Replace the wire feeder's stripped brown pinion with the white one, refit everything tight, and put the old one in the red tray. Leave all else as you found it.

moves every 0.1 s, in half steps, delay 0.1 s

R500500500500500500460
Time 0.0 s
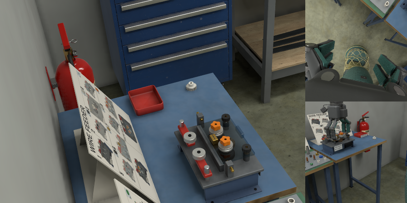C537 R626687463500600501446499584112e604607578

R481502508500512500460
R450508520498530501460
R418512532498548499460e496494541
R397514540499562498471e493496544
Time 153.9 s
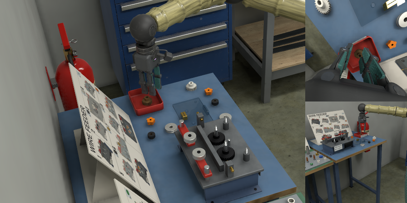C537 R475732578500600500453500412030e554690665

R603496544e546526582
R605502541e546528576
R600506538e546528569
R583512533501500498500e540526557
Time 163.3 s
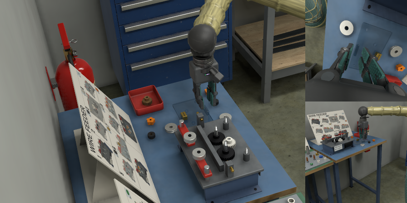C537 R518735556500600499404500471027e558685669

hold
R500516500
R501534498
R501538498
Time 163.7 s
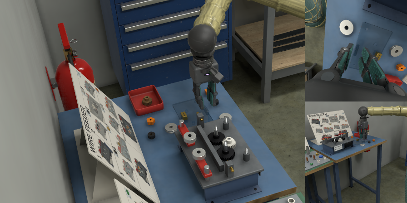C537 R518736556500600500404500471027e558686669

R502530499500500500473
R502518499
hold
hold
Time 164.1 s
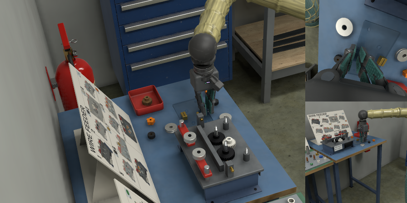C537 R518743556500600500404500471009e558687669

hold
hold
R501466498e499498496
R503430495
R504406493
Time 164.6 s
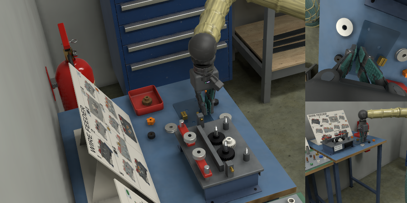C537 R518741556500600500404500471009e557687669

R505398488
R504400486e500464479
R504402486
R508408479
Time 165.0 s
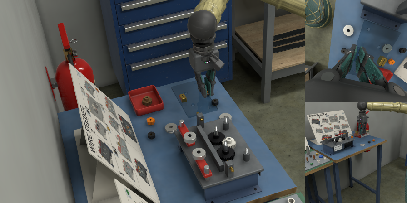C537 R518720554500600500404500471009e558680666

R512412465
R522442441e489466449
R528472420
R531494409
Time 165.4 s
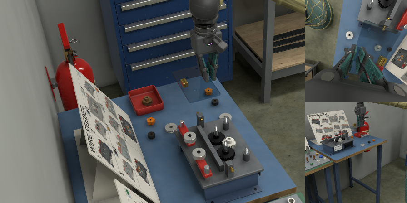C537 R521703546500600500404500471009e557671658

R532496406
R534496406e486474427
R532498406e485482425
R530500407e487482424
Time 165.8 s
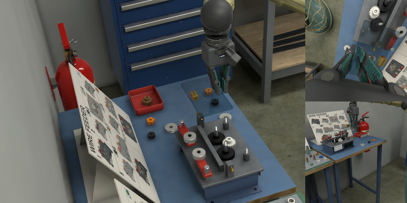C537 R528702526500600501404500471009e554664642

R531500409e491480423
R533502410e494482425
R529510418e495488428
R521528439e494500452
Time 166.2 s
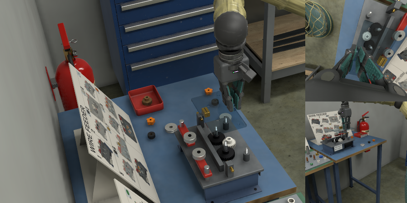C537 R534703507500600501404501471009e552660625

R513540467e492510475
R505528488
hold
hold
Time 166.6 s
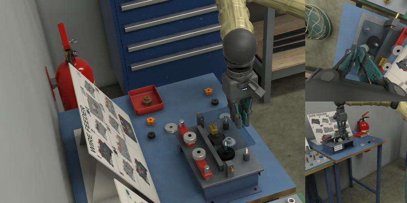C537 R537709498500600500404500471009e550661617

hold
R500502500
R500504500
R500506500
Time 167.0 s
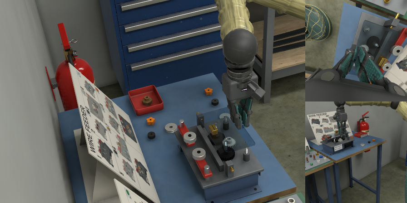C537 R537709498500600500404500471009e550661617

R502508499
R502510499
R500510500
R500508500
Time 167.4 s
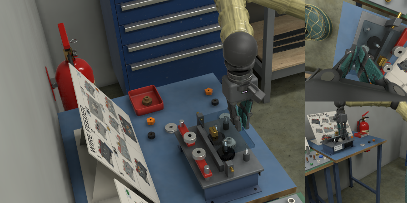C537 R537711498500600500404500471009e550662617

R502508499
R502508499
R500508500
R500508500
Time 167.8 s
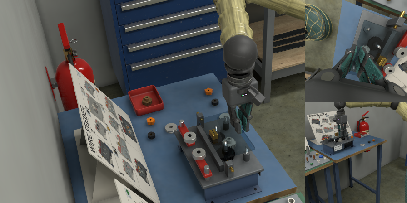C537 R537714498500600500404500471009e550662618

R500508500
R502508499
R502508499
R500508500
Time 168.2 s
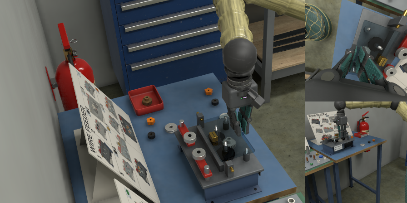C537 R537716498500600500404500471009e549663618

R500508500
R502508499e496510501
R502506499
R500504500
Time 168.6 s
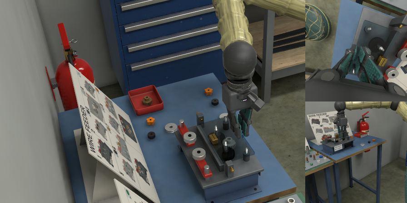C537 R537718498500600500404500471009e549664618

R500504500
hold
hold
R500498500
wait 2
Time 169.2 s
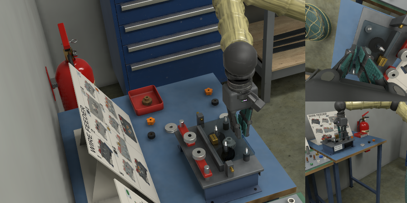C537 R537718498500600500404500471009e549664618

hold
R500500500500500500516
hold
hold
hold
